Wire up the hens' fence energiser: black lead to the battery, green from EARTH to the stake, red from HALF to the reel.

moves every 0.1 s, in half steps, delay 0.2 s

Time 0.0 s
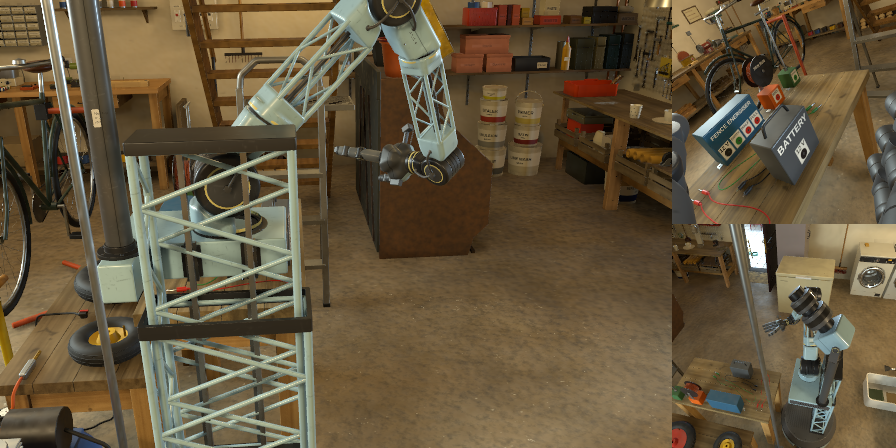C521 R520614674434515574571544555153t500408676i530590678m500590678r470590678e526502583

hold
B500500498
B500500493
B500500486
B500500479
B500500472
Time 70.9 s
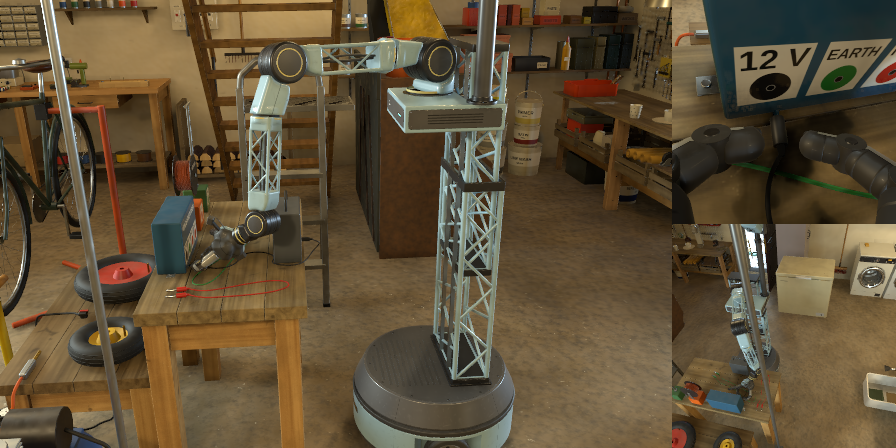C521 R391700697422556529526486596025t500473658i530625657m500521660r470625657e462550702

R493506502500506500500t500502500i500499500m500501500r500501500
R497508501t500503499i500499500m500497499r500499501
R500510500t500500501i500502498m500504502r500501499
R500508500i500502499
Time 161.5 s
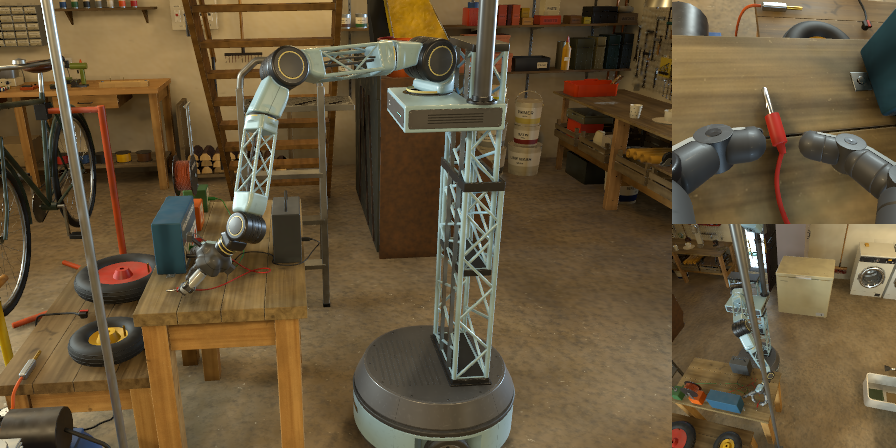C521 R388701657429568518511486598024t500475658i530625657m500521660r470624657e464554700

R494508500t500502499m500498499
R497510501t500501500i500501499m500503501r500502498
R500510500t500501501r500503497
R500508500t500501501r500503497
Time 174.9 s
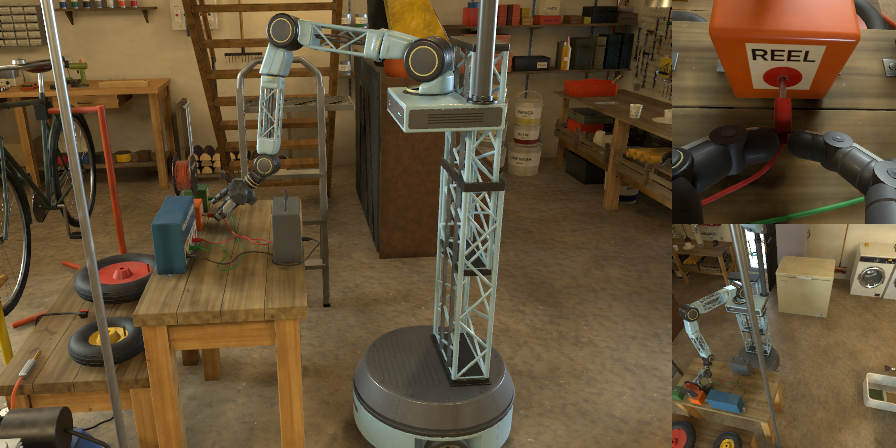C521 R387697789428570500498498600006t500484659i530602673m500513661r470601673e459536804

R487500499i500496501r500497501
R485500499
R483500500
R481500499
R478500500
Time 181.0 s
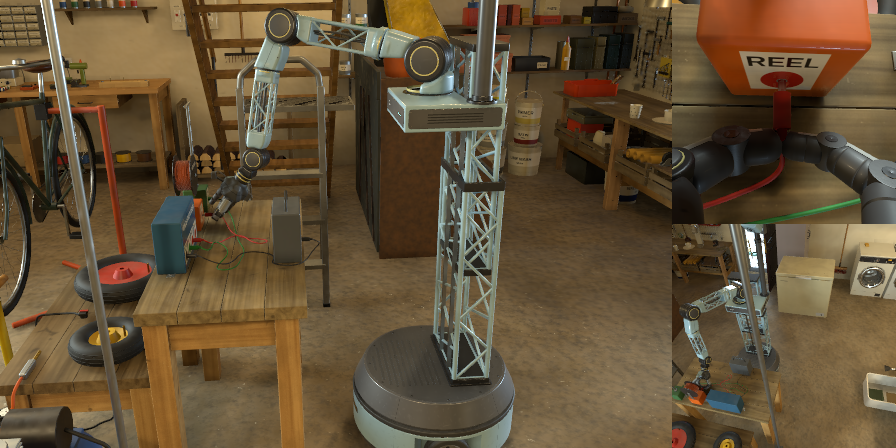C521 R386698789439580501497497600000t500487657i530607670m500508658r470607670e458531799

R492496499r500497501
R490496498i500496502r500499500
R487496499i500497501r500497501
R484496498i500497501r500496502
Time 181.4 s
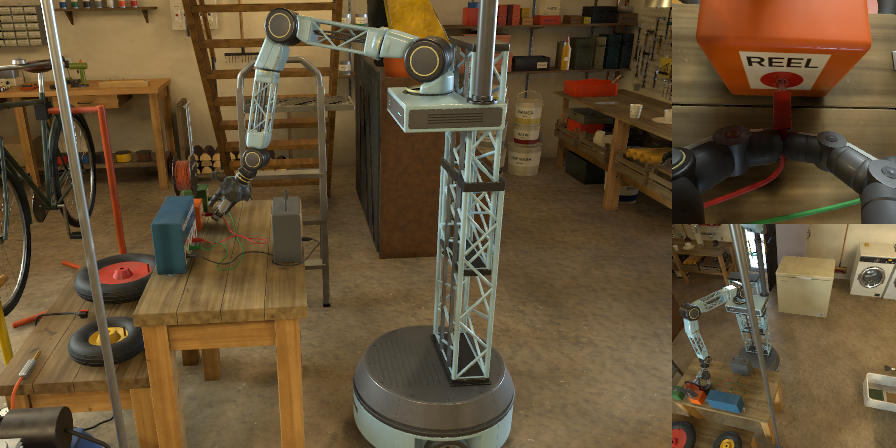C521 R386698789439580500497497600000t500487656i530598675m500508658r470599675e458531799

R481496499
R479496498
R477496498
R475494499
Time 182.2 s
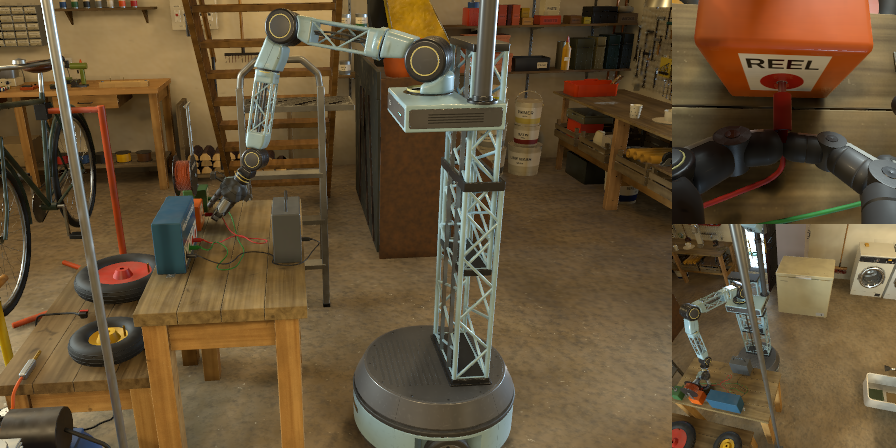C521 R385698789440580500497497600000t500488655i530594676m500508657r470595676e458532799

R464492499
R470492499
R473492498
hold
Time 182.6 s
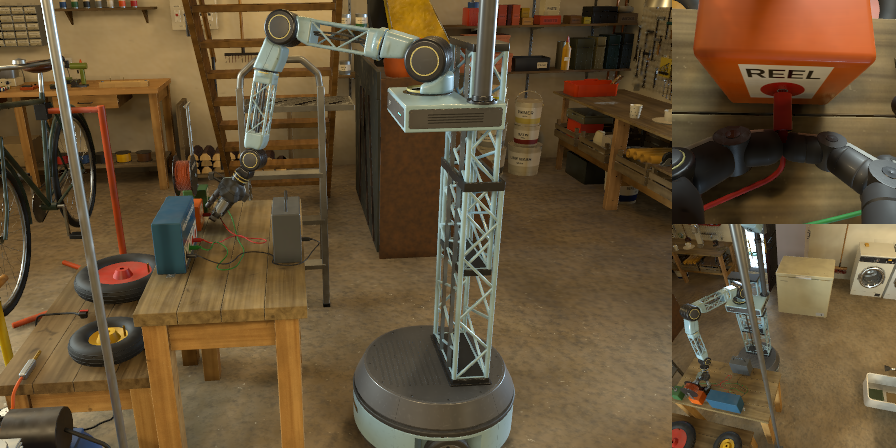C521 R383698789440580500497497600000t500488655i530594676m500508657r470595676e458533798

hold
hold
R489494500t500515491i500503499m500475484r500502499
R498496499t500509496i500514493m500486493r500514492
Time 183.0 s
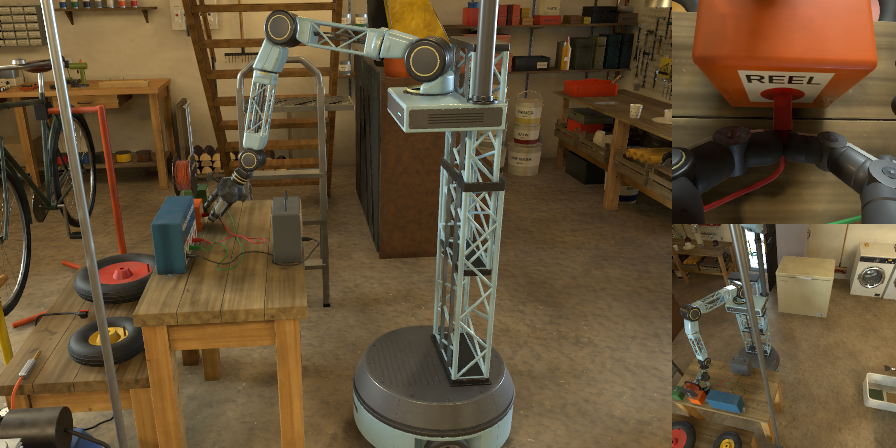C521 R382698789440580500497497600000t500488655i530594676m500508657r470595676e458533798

R504492500t500497501i500519489m500503501r500519489
R509488499t500490502i500521487m500513502r500525483
R517480500t500485502i500518487m500518502
R532470501t500482502i500512490m500519501r500511491
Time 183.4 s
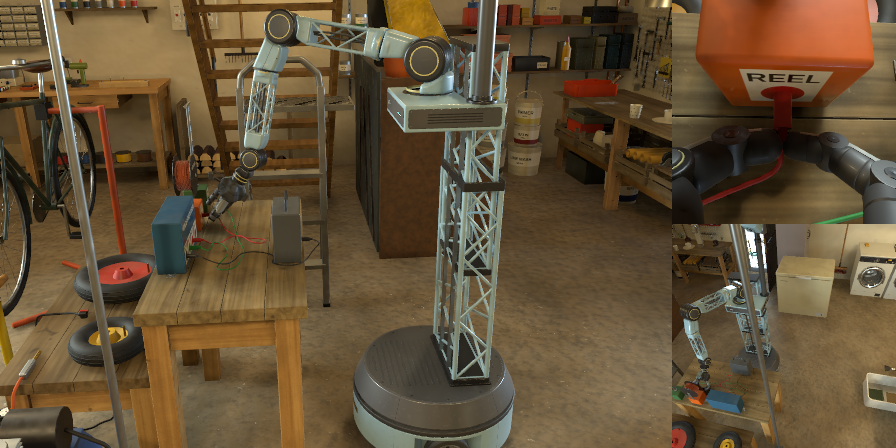C521 R383697789439579500497497600002t500485657i530609669m500510659r470610668e458532799

R544454504t500486500m500514500
R552444503t500492500m500507500e521436508
R561432504t500498499m500502500e527422508
R567428504e532420512
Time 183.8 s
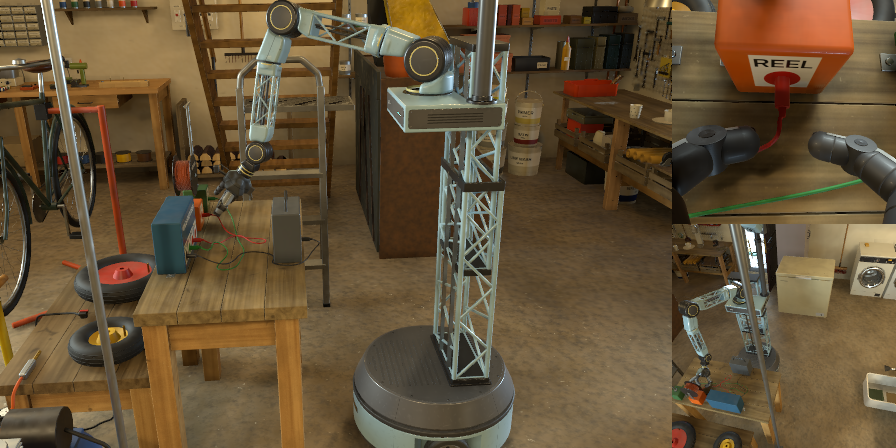C521 R390690789439579501497497600039t500468658i530623657m500530660r470624657e460525800

R562430505e534424513
R554438504e532436510
R537456504e525452507
R525472503e516470504
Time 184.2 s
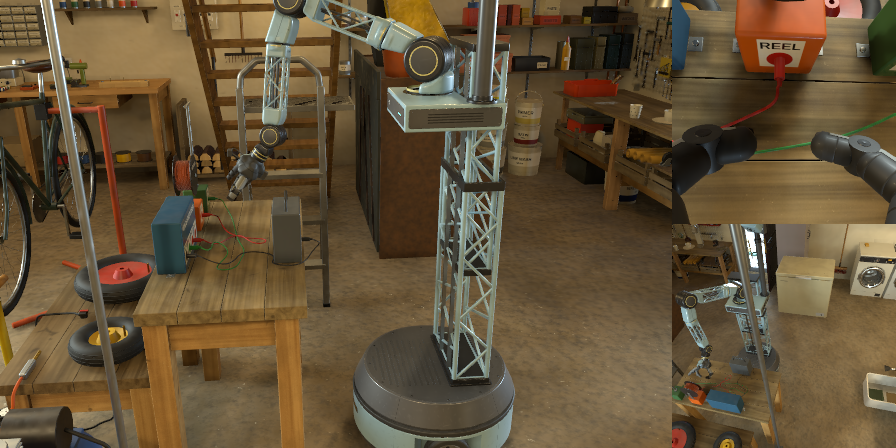C521 R403676790439579501497497600040t500467658i530624657m500531660r470624657e466509801

R510488502e507486503
Re503496503
hold
R500500500
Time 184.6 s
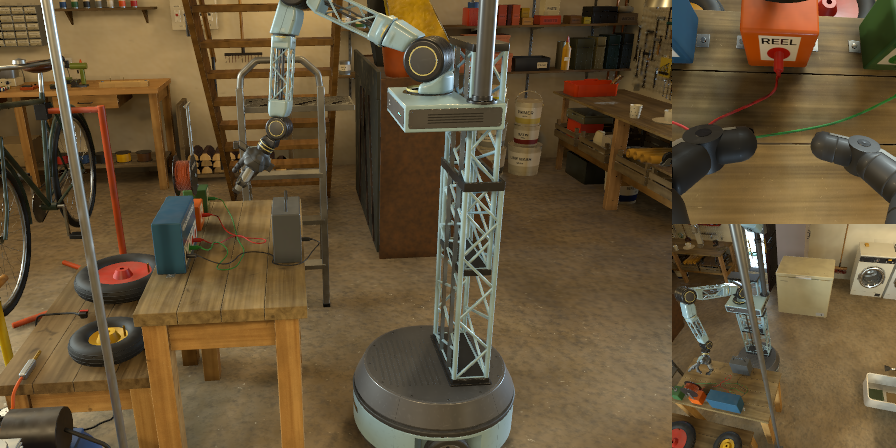C521 R407671791439579500497497600040t500467658i530624657m500531660r470624657e470502802

hold
hold
hold
hold
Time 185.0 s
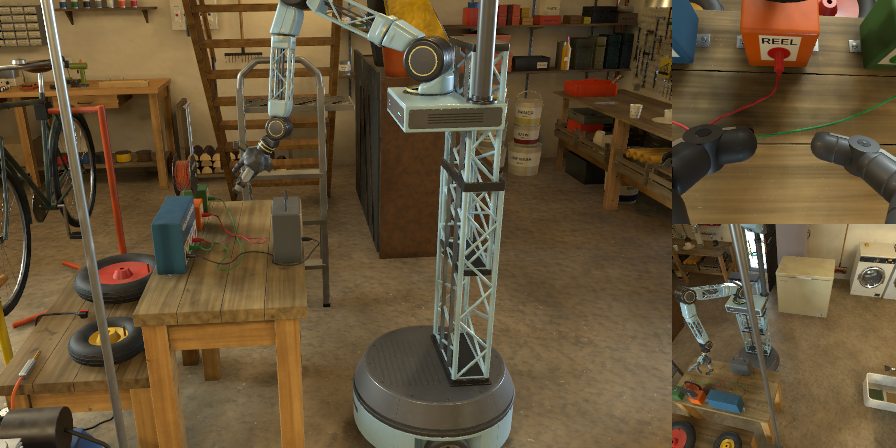C521 R407671791439579500497497600040t500467658i530624657m500531660r470624657e470502803

hold
hold
hold
hold
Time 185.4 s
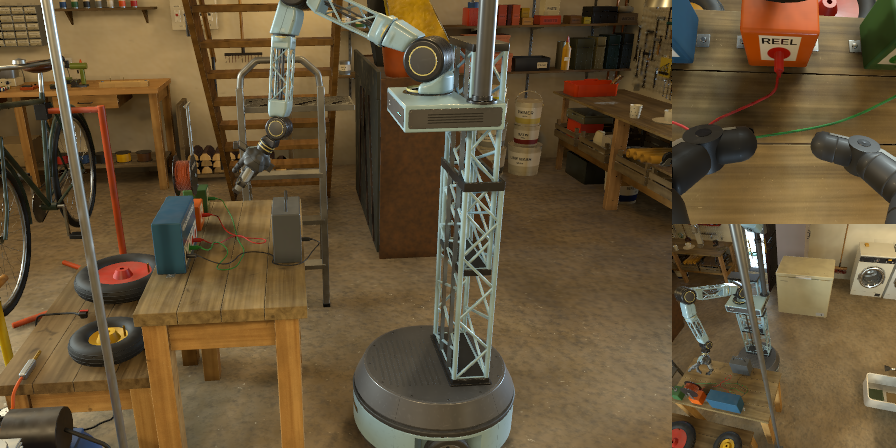C521 R407671791439579500497497600040t500467658i530624657m500531660r470624657e470502803

done
